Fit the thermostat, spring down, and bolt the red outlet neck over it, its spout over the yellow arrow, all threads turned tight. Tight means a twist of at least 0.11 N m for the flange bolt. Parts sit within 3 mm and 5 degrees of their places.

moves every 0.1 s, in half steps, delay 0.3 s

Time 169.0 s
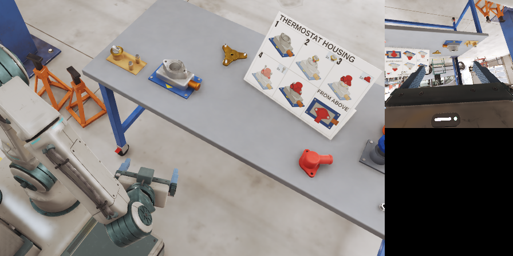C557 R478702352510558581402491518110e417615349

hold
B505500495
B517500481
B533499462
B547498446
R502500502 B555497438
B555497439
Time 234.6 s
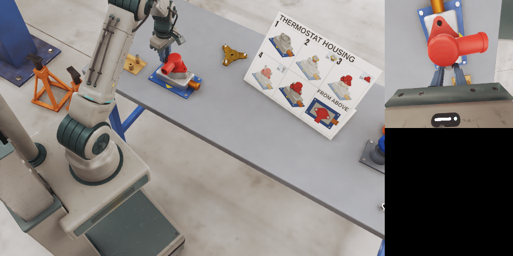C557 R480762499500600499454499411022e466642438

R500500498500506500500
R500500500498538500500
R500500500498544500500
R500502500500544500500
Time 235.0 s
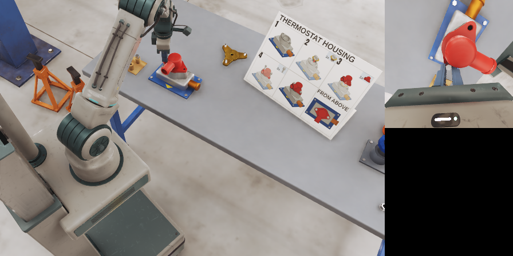C557 R479761499500600499494499400012e470642435

R500502500500544500500
R500502500500534500500
R500502500500524500500
R500500500500496500500
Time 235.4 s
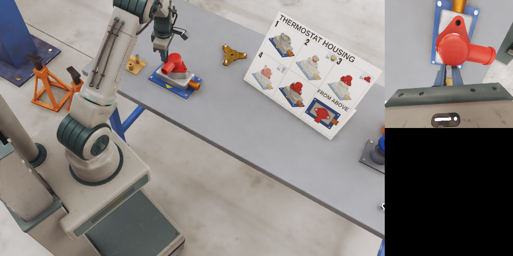C557 R479761499500600499464499407012e467642437

hold
hold
hold
hold
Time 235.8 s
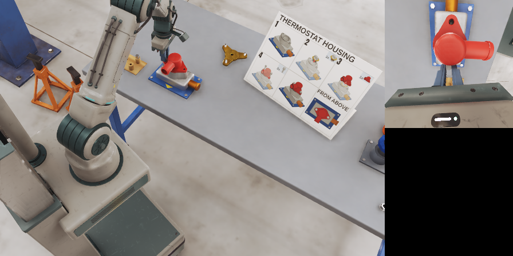C557 R479761499500600499461499408012e466642437

R500500500500498500510
hold
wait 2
R500494500
R500476500
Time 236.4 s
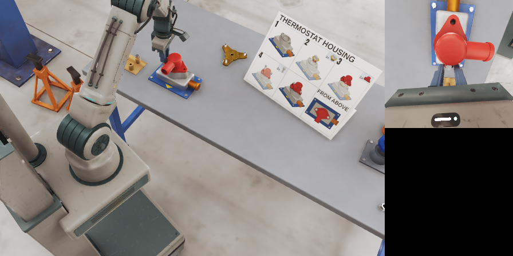C557 R479761499500600499461499408022e466642437

R496458502
R481450510500494500500
R460456522500486500503
R433484539500476498500
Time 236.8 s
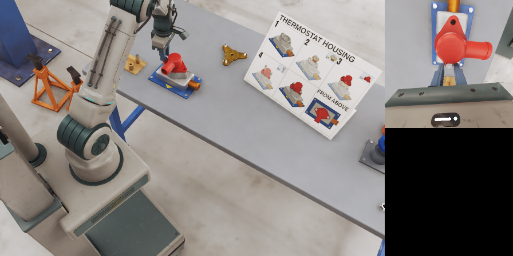C557 R479757500500600499461499408022e465640435

R414514550500470498500
R405532557500466500500
R409538555500468500500e479538552
R428552543500474500500
